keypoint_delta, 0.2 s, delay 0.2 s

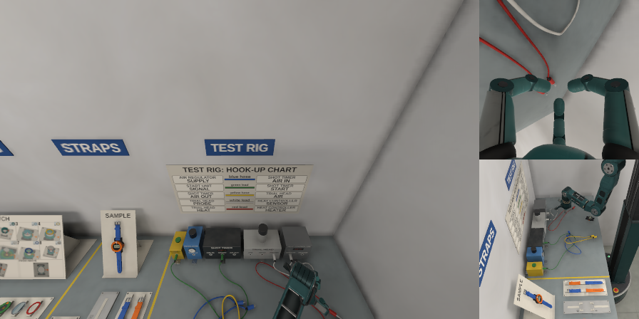R 310 794 236, 71 70 5, 70 -71 -9, 30, tips 0 -24 137, 21 12 137, -20 12 137. Base. Head 0 33. Camera 1668, 0 55 84, 100 0 0

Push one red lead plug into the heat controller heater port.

R532506510489506455486509434t500500500i500500500m500500501 B500500500
